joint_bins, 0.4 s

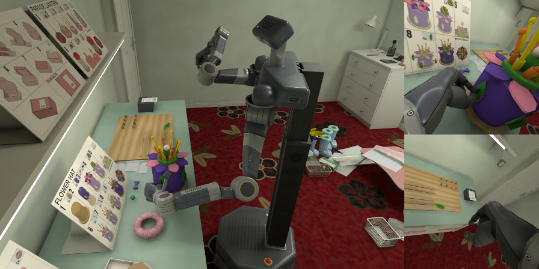R joints -22 102 55 105 -75 -106 -63, 432 -363 1218, 0 0 -100, 97 -26 0, 8, tips 15 30 125, 16 63 126, 6 44 74, -10 41 66, -22 39 60. L joints 75 44 -62 58 104 -78 -22, 489 337 897, -8 -85 -53, -100 8 1, 0, tips 15 -39 124, 16 -55 125, 6 -44 71, -10 -40 62, -22 -40 56. Torso joints 616. Base. Camera 130 1192 1730, 16 -84 -53, -98 -19 0

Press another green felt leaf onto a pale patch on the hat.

128 128 128 128 128 128 128 22 128 128 128 128 128 128 128 128 128 128 128 128 128 128 128 128 128 128 128 128 128 128 13 128 135 128 127 122 129 128 128 129 128 128 129 128 128 128 128 128 128 128
